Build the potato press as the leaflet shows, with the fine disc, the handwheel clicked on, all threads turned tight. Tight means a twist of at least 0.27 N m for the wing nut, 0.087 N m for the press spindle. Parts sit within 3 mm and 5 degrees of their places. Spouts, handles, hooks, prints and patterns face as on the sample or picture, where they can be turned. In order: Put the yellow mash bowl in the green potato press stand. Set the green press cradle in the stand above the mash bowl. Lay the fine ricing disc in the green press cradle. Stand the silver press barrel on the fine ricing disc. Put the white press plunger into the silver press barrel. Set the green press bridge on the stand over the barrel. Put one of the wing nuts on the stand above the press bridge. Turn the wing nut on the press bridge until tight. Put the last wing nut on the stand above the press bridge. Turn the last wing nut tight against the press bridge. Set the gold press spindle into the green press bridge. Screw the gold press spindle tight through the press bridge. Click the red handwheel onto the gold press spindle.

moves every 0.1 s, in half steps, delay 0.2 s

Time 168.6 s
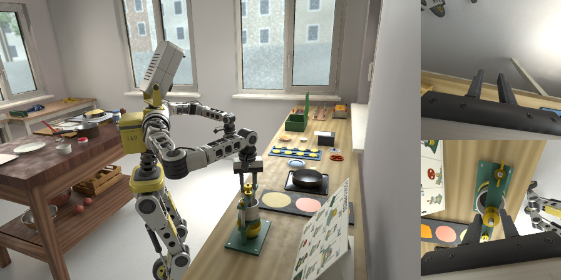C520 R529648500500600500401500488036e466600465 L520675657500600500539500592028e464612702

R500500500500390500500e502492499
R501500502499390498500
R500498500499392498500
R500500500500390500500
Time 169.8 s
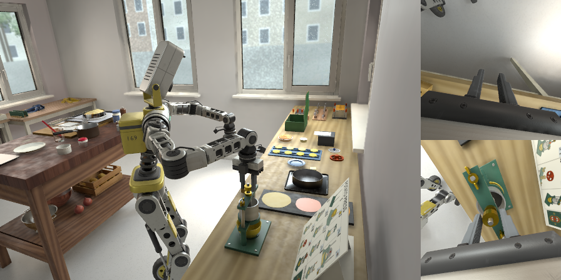C520 R529648500501600500587500451036e466600465 L520675657500600500539500592028e464612702

R500500500499406498464
R500500500500482500500
R502502499500566500500e499494498
R500502500500604500500
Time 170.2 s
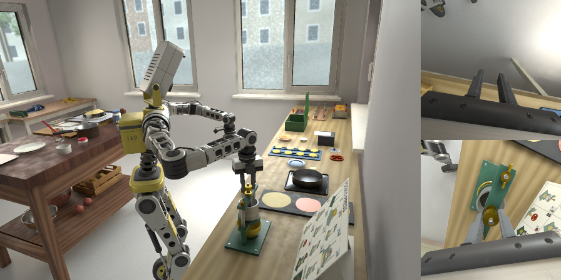C520 R529648500501600501598499518029e466600465 L520675657500600500539500592028e464612702

R500502500501610502500
R500502500501610502500
R500502500503610501500
R500502500503610501500
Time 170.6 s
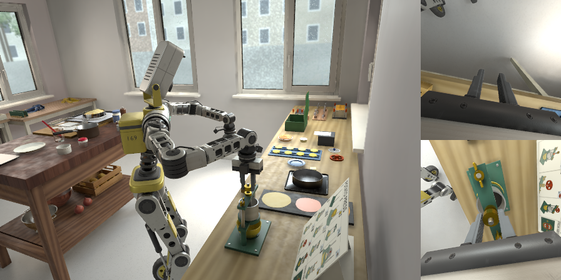C520 R529648500501600500584499446029e466600465 L520675657500600500539500592028e464612702

R500502500503610501500
R500500500503610501500
R500500500504610500500
R500500500504610499500
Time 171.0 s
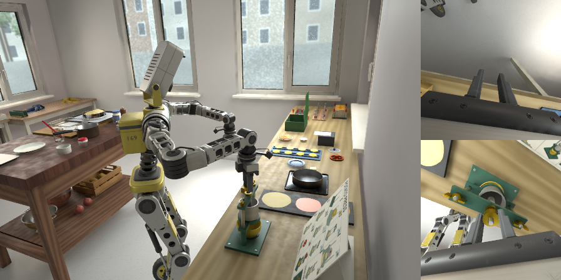C520 R529649500501600499516499401029e466600465 L520675657500600500539500592028e464612702

R500500500504610499500
R501500502504608499500e497492497
R501500502504608499500
R500500500504610499500
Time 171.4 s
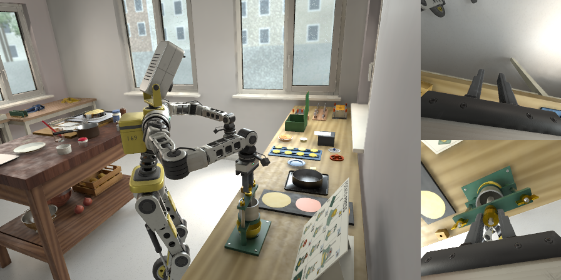C520 R529649500500600499437499422029e466601465 L520675657500600500539500592028e464612702

R500500500503610497500
R500500500503610497500
R501500502503610497500
R502500499501612497500
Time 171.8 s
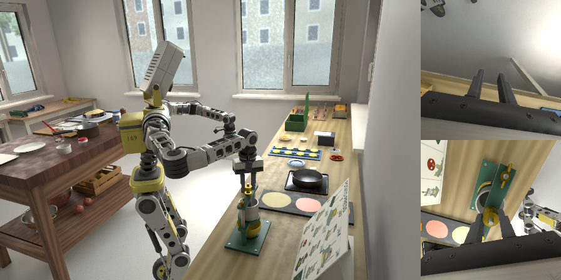C520 R529649500499600500400499494029e466600465 L520675657500600500539500592028e464612702

R500500500500608500500
R500500500502570499500
R500500500502528499500
R499500498
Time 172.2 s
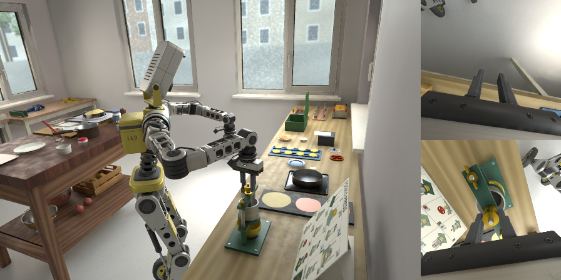C520 R529649500500600500422500563030e466600465 L520675657500600500539500592028e464612702

hold
R499500498498506501513
hold
hold
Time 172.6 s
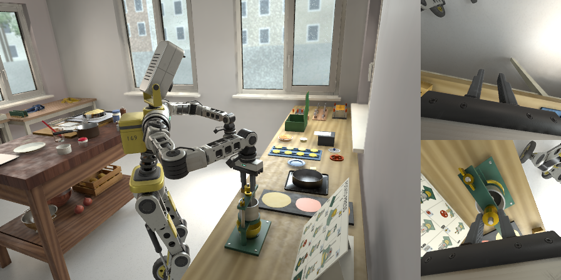C520 R529649500501600501425500566034e466600465 L520675657500600500539500592028e464612702

hold
hold
hold
R500484500
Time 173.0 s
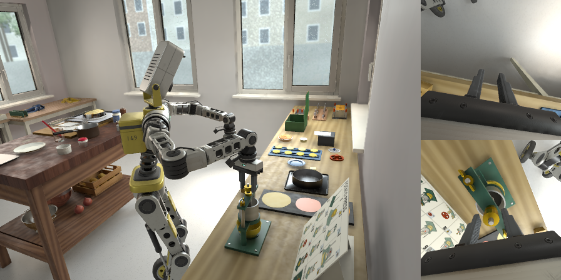C520 R529649500500600500427500568042e466600465 L520675657500600500539500592028e464612702

R500464500
R496440501500496500500
R487426501500488500500
R475436503500478500500
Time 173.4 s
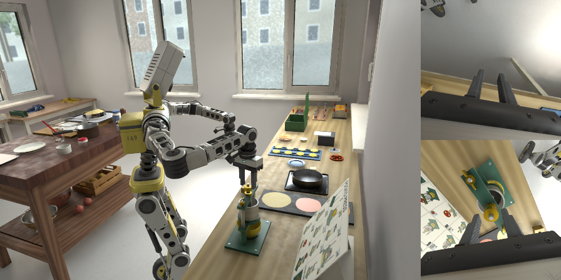C520 R529643500501600500427500568042e466600465 L520675657500600500539500592028e464612702

R467454503500470500500
R464470502500468500500
R467478503500468500497
R473486502501474502497
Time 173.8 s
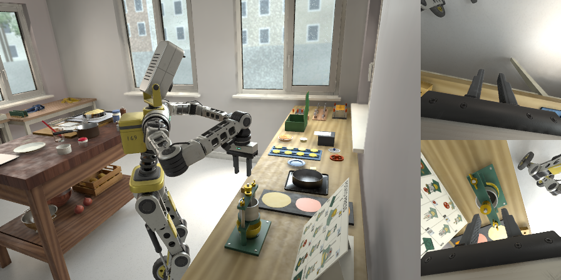C520 R523631500501600500415501553042e464597464 L520675657500600500539500592028e464612702

R481490501499482503500
R489494500500490500500
hold
R500500500500500500500
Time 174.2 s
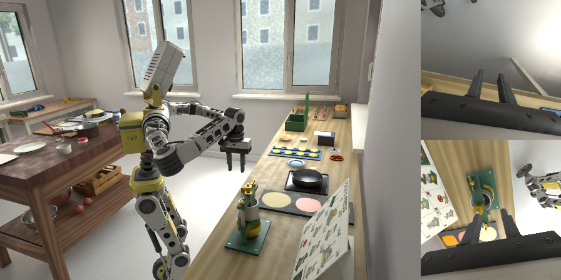C520 R518628501500600500407500538039e461596463 L520675657500600500539500592028e464612702

hold
hold
hold
B502500503
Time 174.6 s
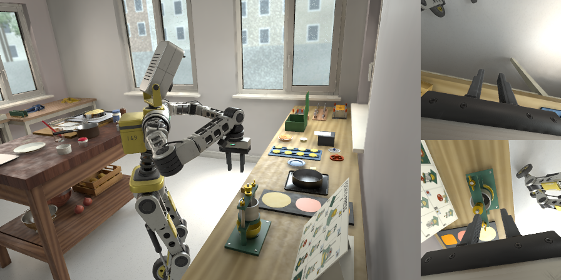C520 R518627501500600500407500537039e460596463 L520675657500600500539500592028e464612702

B508500511
B516500523
R503502503 B523501535
R504502505 L501502504 B530501546
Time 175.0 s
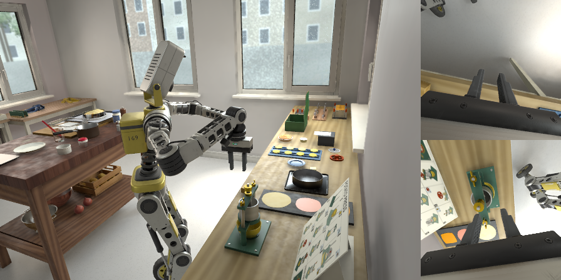C520 R521627503501600500406501535039e463596464 L520675660501600500537500593028e464612703

B536502555
B542502562
L500502500 B546503568
B548503573
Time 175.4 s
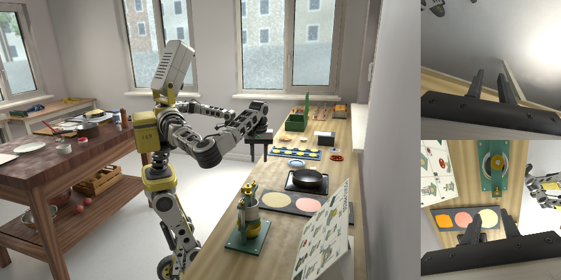C520 R547628524501600500402500521039e492596474 L522675678500600500523500597028e460612711

R501500502 L498500501 B549504575
B549504575
B548503573
B546503570
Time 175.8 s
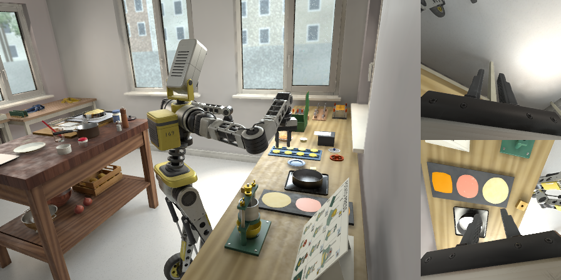C520 R579628560500600500400500498039e536596499 L520675705500600500500500600028e452612723

L500500500 B542503564
B537502557
B531501548
L501498497 B525501537
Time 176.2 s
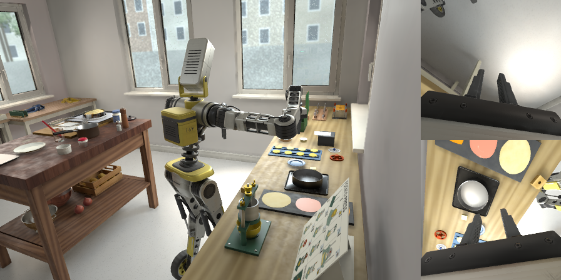C520 R600628600500600500403500478039e572596532 L512675729500600500479500598028e441612733

R499498496 B518501526
B509500514
R499500496 B505500506
R500500494 L501498497 B510500506
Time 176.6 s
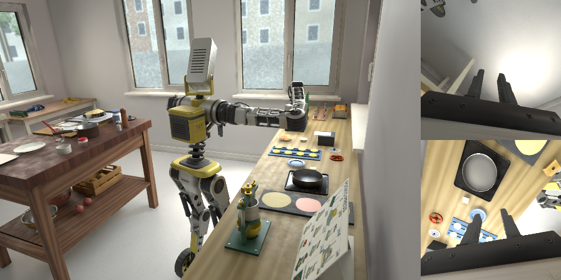C520 R608628621500600500405500467039e589596554 L507675740500600500469500595028e435612737

B522500514
B535500522
R503502507 B546501529
L499502503 B553502534
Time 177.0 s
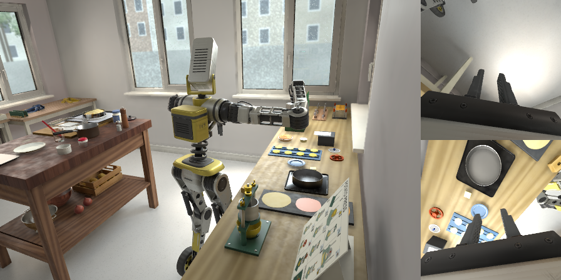C520 R612627629500600501407501464039e594596560 L507675746500600500466500594028e435612740

B559502538
B562502540
L500500500 B563502540
B561502538
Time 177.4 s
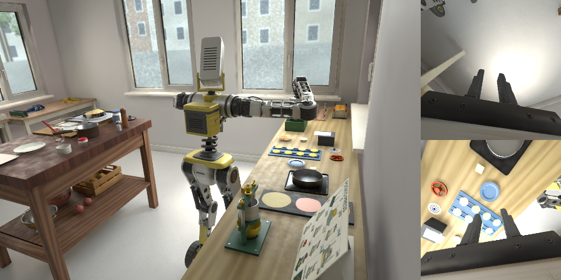C520 R625627664500600501411500455039e613596591 L508675768500600500456500590028e437612753

B556502536
B548502532
B539501526
B529501518
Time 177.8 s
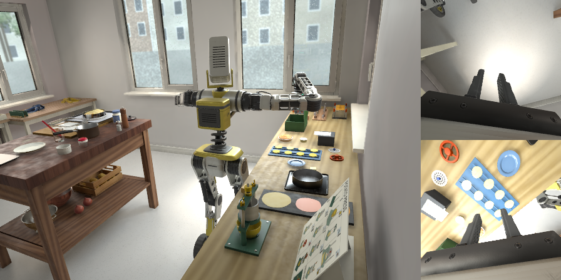C520 R635628702500600500417500444039e632596629 L507675792500600500446500584028e438612769

R500500496 L501498497 B517500511
hold
R498498494 L501498497
hold
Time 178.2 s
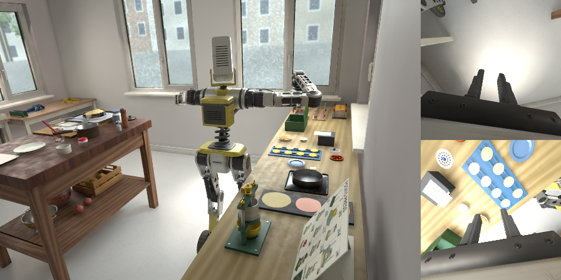C520 R637628719500600500420500440039e640596649 L505675802500600500442500581028e437612777

hold
hold
hold
R519516484500510500500
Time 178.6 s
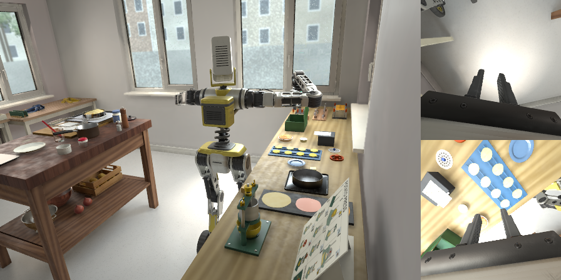C520 R637628717500600500420500440039e640596649 L505675801500600500442500582028e437612777

R541536468500520500500
R558548457500526500500
R565554452500528500500
R568558449500532500500
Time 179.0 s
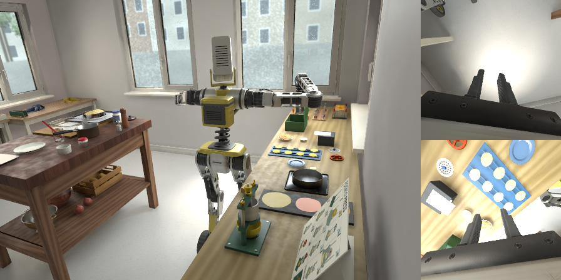C520 R643633713500600501414500449039e638595644 L505675801500600500442500581028e437612777

R569560446500532500500
R569558446500532500500
R570558448500532500500
R568560449499532498500
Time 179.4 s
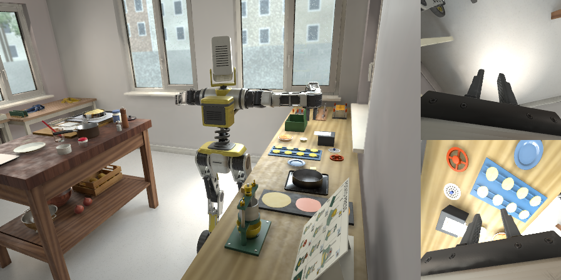C520 R658646701500600500404500471039e635593634 L505675801500600500442500581028e437612777

R568560449499532498500
R566562450500530500500
R565566452500530500500
R561570454499528498500
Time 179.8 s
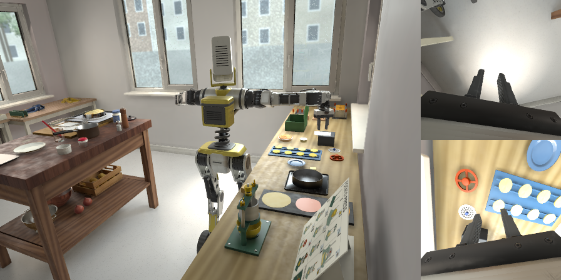C520 R673659690500600500400500495039e633591631 L505675801500600500442500581028e437612777

R558574457499526498500
R552580462500524500500
R543582468500520500500
R528574478499514498500
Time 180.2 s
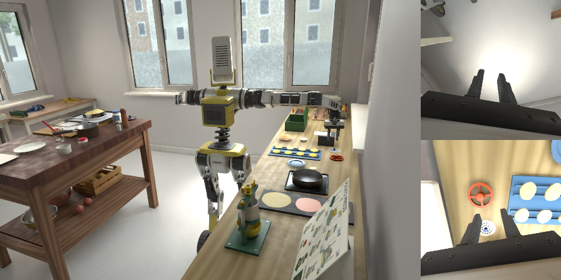C520 R687675680500600500401500516039e635594635 L505675801500600500442500581028e437612777

R515560490
R505540496
R500524500500502500500
R500512500
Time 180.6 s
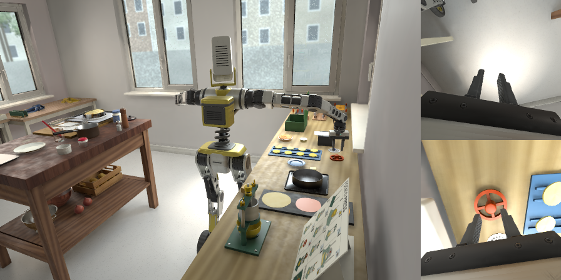C520 R692690676500600500403500524039e638601643 L505675801500600500442500581028e437612777

hold
R500498500
hold
R500502500
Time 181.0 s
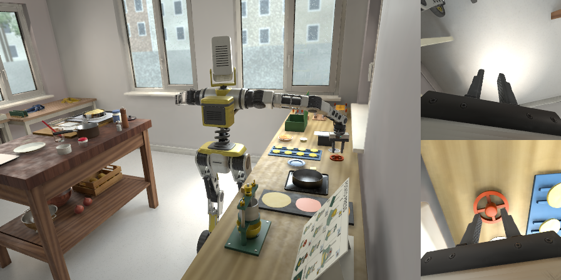C520 R692693675500600500403500525039e638602644 L505675801500600500442500581028e437612777

R501512502
R499524503500498500500
R498530501
R500532500
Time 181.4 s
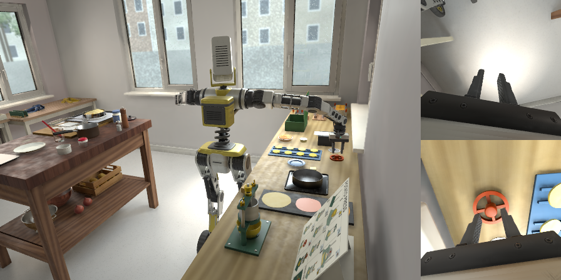C520 R692694676500600500403500525039e638603644 L505675801500600500442500581028e437612777

R500524500
R500516500
hold
R500502500
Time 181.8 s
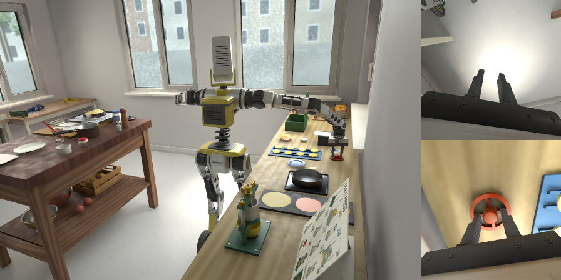C520 R692700676500600500403500525039e639606647 L505675801500600500442500581028e437612777

hold
hold
hold
hold
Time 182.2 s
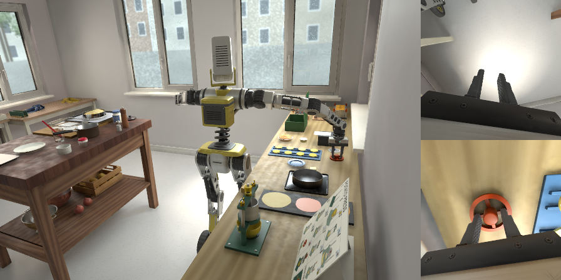C520 R692701676500600500403500525039e639607648 L505675801500600500442500581028e437612777

R499500498
hold
hold
hold
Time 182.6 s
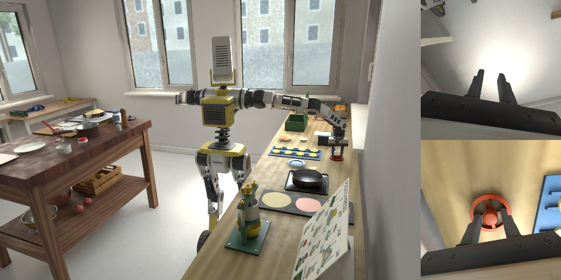C520 R692701676500600500403500525039e639607648 L505675801500600500442500581028e437612777

R500500500500500500461
hold
hold
hold
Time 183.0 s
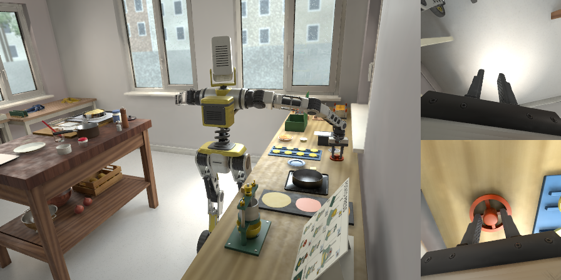C520 R692701676500600500403500525027e639607648 L505675801500600500442500581028e437612777

hold
hold
R500482500
R498460501
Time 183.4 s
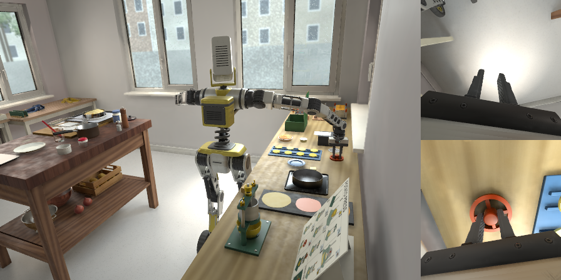C520 R692701676500600500403500525027e639607648 L505675801500600500442500581028e437612777

R493430503502496499500
R483408507500492500500
R475400512500486500500
R464402519500480500500
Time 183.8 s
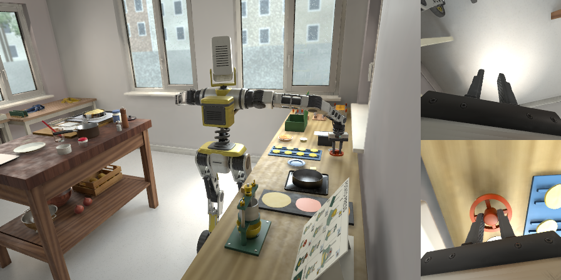C520 R691690676500600500403500522027e638601643 L505675801500600500442500581028e437612777

R455406522500476500500e481472454
R448410525501472502500
R442414528501470502500
R438416529498468501500
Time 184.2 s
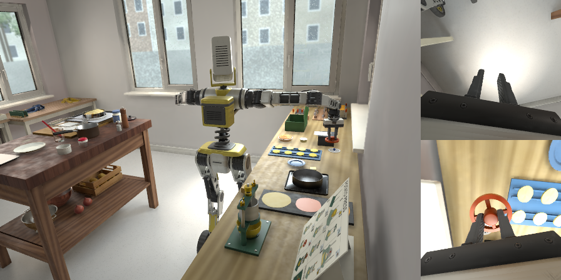C520 R682668680501600500400501507027e634592632 L505675801500600500442500581028e437612777

R437418532498464501500
R435422533501464502500
R434424533501464502500
R434422533501464502500
